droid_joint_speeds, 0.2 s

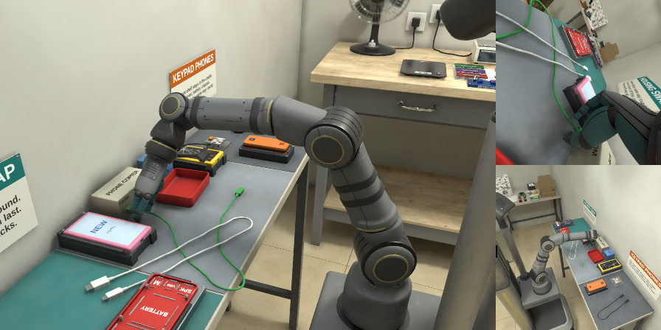R joints -20 19 -25 79 49 76 -112, 523 114 876, 31 2 -95, -7 100 0, 15, tips 13 20 104, 13 59 105, 5 37 62. Torso joints 304. Base. Camera 68 742 1377, 31 -83 -46, -94 -35 0

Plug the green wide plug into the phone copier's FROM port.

[0.00, 0.02, 0.00, -0.03, 0.01, 0.00, 0.01, 0.88, 0.000, 0.010, 0.000, 0.000, -0.015, 0.000, 0.000, 0.000, 0.000, 0.000, 0.000, 0.000, 0.00]
